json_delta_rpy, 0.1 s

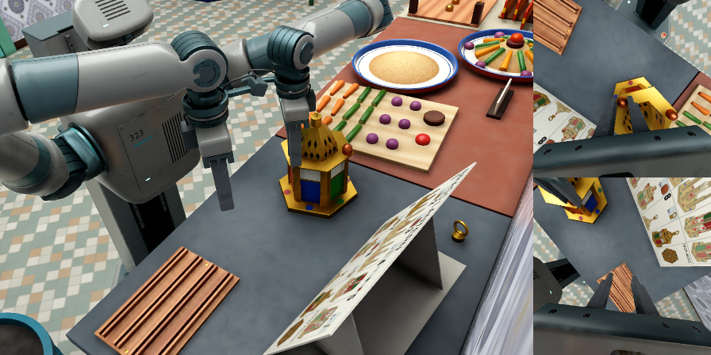R 467 -96 240, 0 0 -100, 82 -58 0, 42. L 434 141 152, -1 -1 -100, -73 68 0, 26. Base. Camera 939 -449 794, -53 52 -67, 75 66 -8

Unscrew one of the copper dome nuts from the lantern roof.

{"left": {"rotation": {"roll": 0.0, "pitch": 0.0, "yaw": 11.3}, "grip": 0.12}}
